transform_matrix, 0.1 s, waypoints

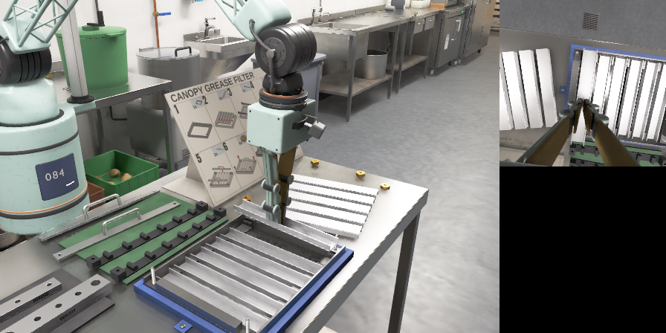R 896 52 946, -4 1 -100, 0 -100 -1, 11. Base. Camera 1357 -640 1422, -56 73 -41, 79 61 0
matrix: 0.999 0.000 -0.043 0.896 0.001 -1.000 0.006 0.052 -0.043 -0.006 -0.999 0.946; gripper: 0.011
base: 0.000 0.000 0.000

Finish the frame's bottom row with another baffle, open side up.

matrix: 0.999 0.009 -0.042 0.895 0.009 -1.000 0.001 0.051 -0.042 -0.001 -0.999 0.939
